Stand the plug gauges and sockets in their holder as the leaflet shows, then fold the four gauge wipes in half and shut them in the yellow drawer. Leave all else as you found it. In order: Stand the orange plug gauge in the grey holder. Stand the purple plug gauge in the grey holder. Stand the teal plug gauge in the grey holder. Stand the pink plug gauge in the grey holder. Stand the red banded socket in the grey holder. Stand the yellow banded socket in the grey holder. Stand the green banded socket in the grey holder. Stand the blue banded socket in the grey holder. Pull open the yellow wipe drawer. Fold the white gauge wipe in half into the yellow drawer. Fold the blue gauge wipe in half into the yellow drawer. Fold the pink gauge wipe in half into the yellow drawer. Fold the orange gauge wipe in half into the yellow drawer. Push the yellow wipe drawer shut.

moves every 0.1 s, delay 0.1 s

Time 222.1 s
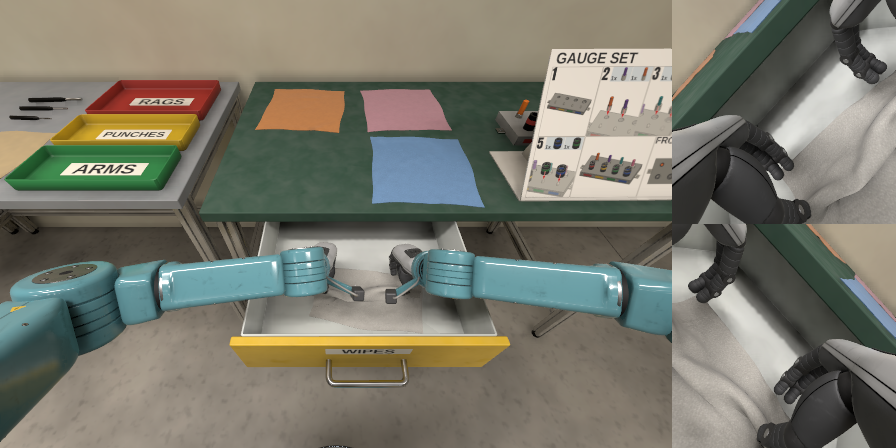C549 R536642331500600501488499599036t515522625i521572626m504572626e604572279 L494641330500600501490501400036t515479624i521428625m504428625e421581286 E500549

R502508496e499503499 L498508493
R500510499500500500500e498503500 L499511498
R500510500 L500512500
R500510500 L501512500
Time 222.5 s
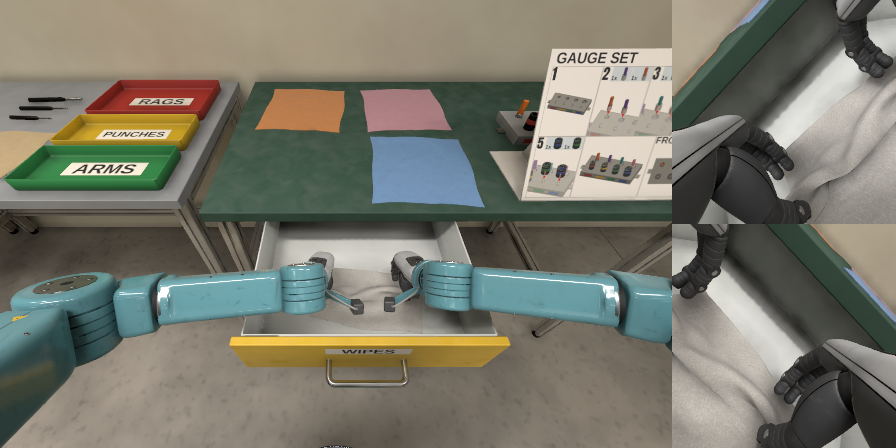C549 R536645329500600501490499600036t515522625i521572626m504572626e604573279 L493645328500600501492501400036t515479624i521428625m504428625e421584284 E500549

R500510500 L501511500
R500508500 L500509500
R500504500
hold
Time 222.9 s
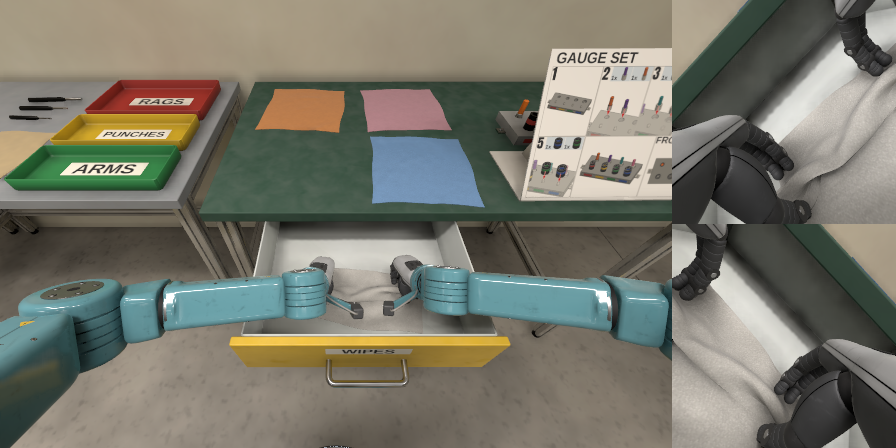C549 R536649330500600501490499600036t515522625i521572626m504572626e603574279 L494648328500600502492501400036t515479624i521428625m504428625e422585283 E500549

L500500500
hold
Rt500503500i500497500m500497500 Lt500497500i500503500m500502500
Rt500505499m500498499 Lt500496500i500502500m500501500
Rt500502500m500497500 Lt501491498i500505499m500502499
Rm500499500 Lt500499500i500501500m500501500
Rt500501500i500497500m500498500 Lt500495499i500504499m500502500
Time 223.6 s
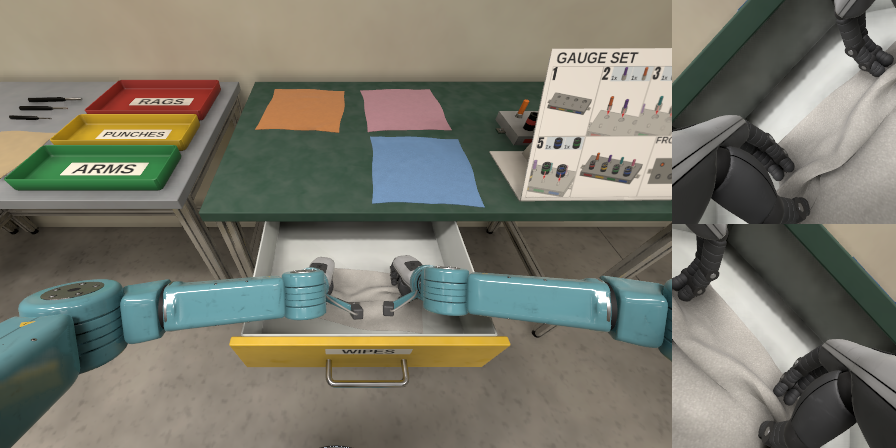C549 R536649330500600501490499600030t515525624i521569626m504570625e603574279 L494648328500600502492502400027t516473624i521432625m504430625e422585283 E500549

Rm500499500 Lt501488497i499508498m500505499
Rt500508498i500494498m500497499 Lt502478493i499515496m500508498
Rt500501500i500499500m500499500 Lm500507498
Rt500505499i500496499m500498499 Lt501487496i500509498m500506499
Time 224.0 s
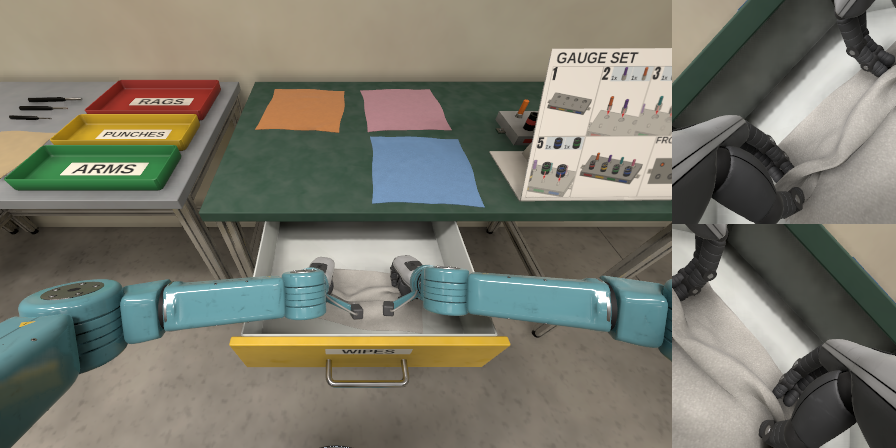C549 R536649330500600501490499600023t515529623i521565625m504568625e603574279 L494648328500600502492502400004t517458620i520443622m504436623e422585283 E500549

Rt500498501i500501501m500499500 Lm500504499
Rt500501500i500499500 Lt500494498m500503500
Rt501511497i500493498m500496499 Lt500496499i500505499
Rt500502500i500499500m500497500 Lt499500501i500503500m500501501
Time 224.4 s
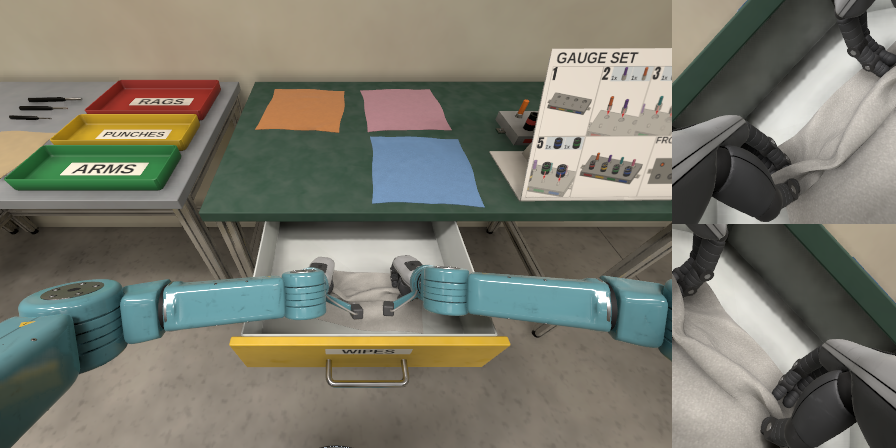C549 R536649330500600501490499600021t515529624i521564625m504566625e603574279 L494648328500600502492502400000t517457620i521442623m504440623e422585283 E500549

Rt500506499i500496499 Lt499502502i500501500m500500501
Rt501512497i499492498m500496499 Li500502500
Rt502523491i499485494m500493497
Rt502520492i499487495m500492497 Lt500498500i500503500m500502500
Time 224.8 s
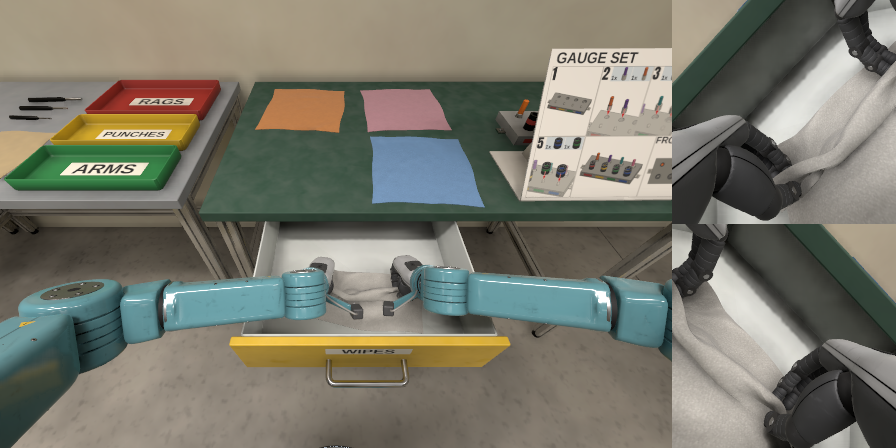C549 R536649330500600501490499600003t516541621i521556623m504562624e603574279 L494648328500600502492502400003t516459622i521443624m504440624e422585283 E500549

Ri500488496 Lt500491497i500507498m500504499
Rm500496499 Lt501485494i499511496m500506498
Rt502518492i499486495m500496499 Lt502480491i499514494m500507497
Ri499485494 Lt502479491i499515494m500507498
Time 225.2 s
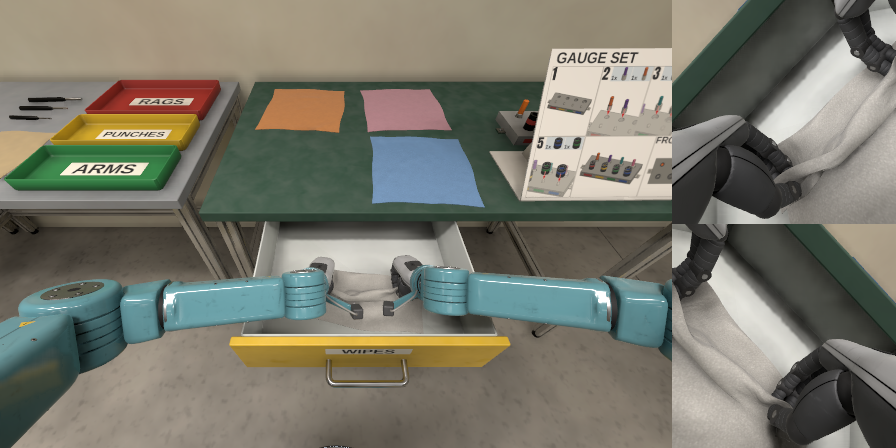C549 R536649330500600501490499600000t516542621i521556624m504557622e603574279 L494648328500600502492502400000t516458622i521444624m504444623e422585283 E500549

Rt502519492m501495499 Lt502479490
Ri499484494 Li499516493m501506498
Rt502519491 Lt502478490i499517493m501507497
Rt502520491i498483493m500494498
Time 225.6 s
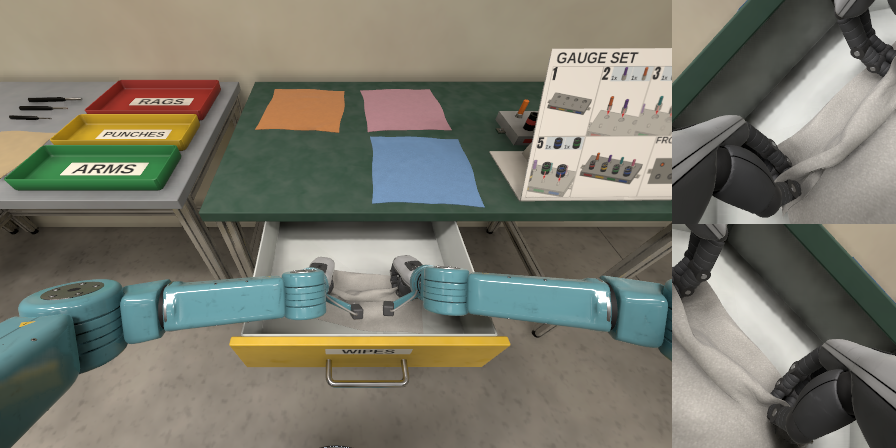C549 R536648330500600501490499600000t516542622i521556625m505556623e603574279 L494648328500600502492502400000t516458622i520444624m504445624e422585283 E500549

hold
hold
Rt502521490m500494497 Lt503477489i500518492
Ri497483492
hold
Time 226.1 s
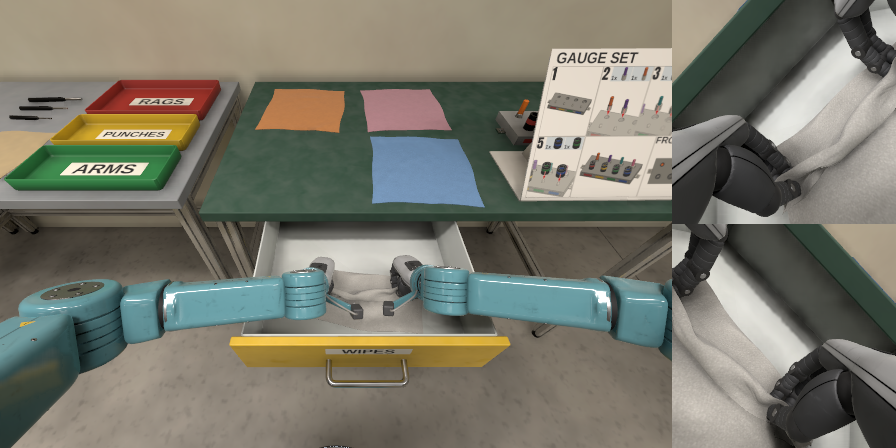C549 R536648330500600501490499600000t516542622i522556625m504556624e603574279 L494648328500600502492502400000t516457623i519444625m504446624e422585283 E500549

hold
Ri501482493
hold
hold
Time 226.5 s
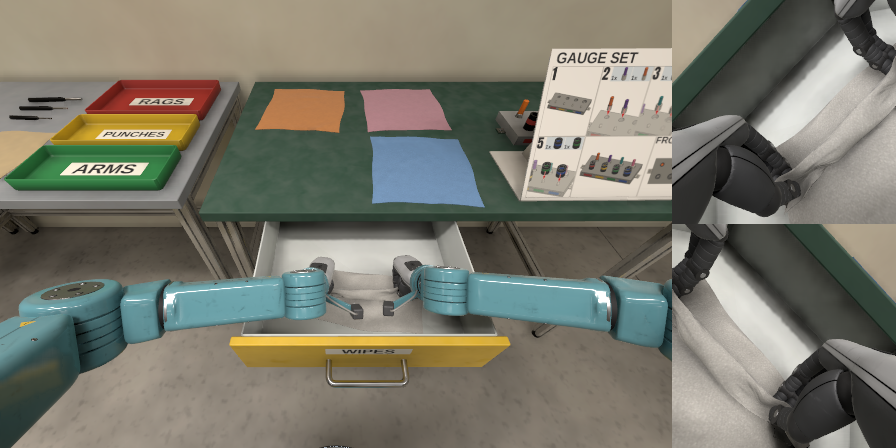C549 R536648330500600501490499600000t515542622i520556625m504555623e603574279 L494648328500600502492502400000t515458623i518444625m504446624e422585283 E500549

Rt503522490i499482492
hold
R500496501 L500497502
R500492502m500493497 L500492504e499493505
R500489502 L500489505
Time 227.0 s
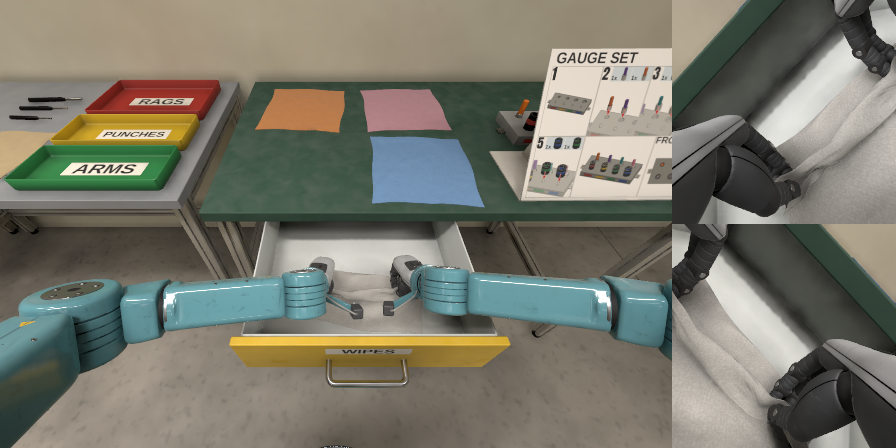C549 R536647330500600501490499600000t516543622i523555625m504556624e603574279 L494647329500600502492502400000t515458623i518444625m504446624e422584284 E500549

R500488502 L500488505
R500482505m501492497 L500483506
R500476508 L500477508
R500473509t503522490 L500473510
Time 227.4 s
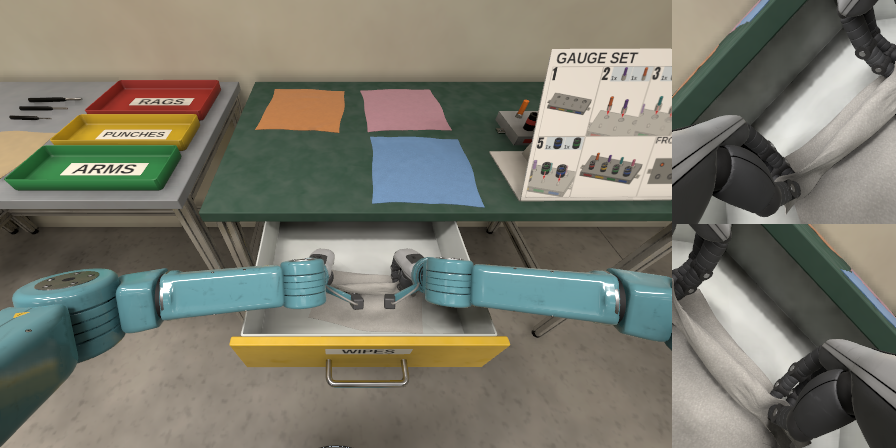C549 R536641331500600501490499600000t515543622i523555625m504556624e604570280 L493641331500600502492502400000t515458623i518444625m504446624e421581286 E500549

R500472509e503484507 L500472509
R500472509i496483492e502483507 L500472509
R500472509e502485506 L500472509
R500469507i499482492e503485505 L500468507
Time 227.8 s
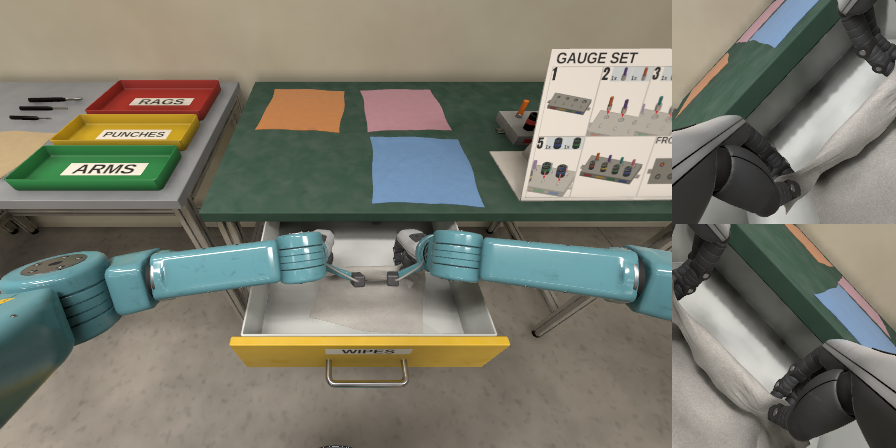C549 R536630335500600501490499600000t512543622i518556625m504556625e605564283 L494630335500600502492502400000t515458623i518444625m504446624e421576289 E500549

R501465503i503481492e504483505 L499465503499500500500
R500461501e505481504 L500461501e498481510
R500461500t505522490m500491496 L500461500e499480509
R500461500i493488495 L500461500e500481508
